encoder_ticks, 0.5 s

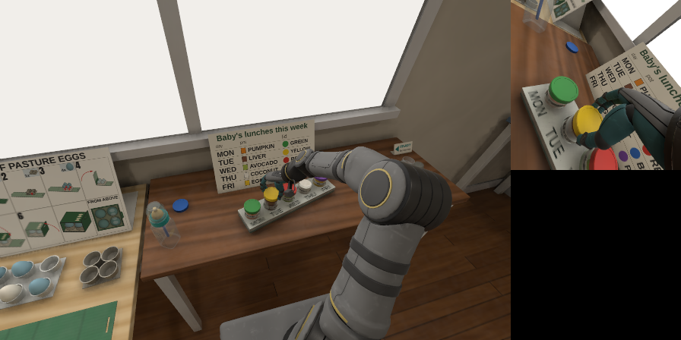R joints 52 31 41 107 22 28 -73, 513 -41 97, 0 0 -100, 80 60 0, 50, tips 14 10 105, 21 72 105, 5 72 105. Torso joints 501. Base. Camera 20 139 698, 71 -17 -69, -24 -97 0
2635,2397,2514,3267,2298,2371,1218,50,14,10,105,21,72,105,5,72,105,501,0,0,2048

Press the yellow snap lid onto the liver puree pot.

2637,2401,2512,3266,2297,2369,1214,34,18,53,89,18,46,100,6,50,99,501,0,0,2048
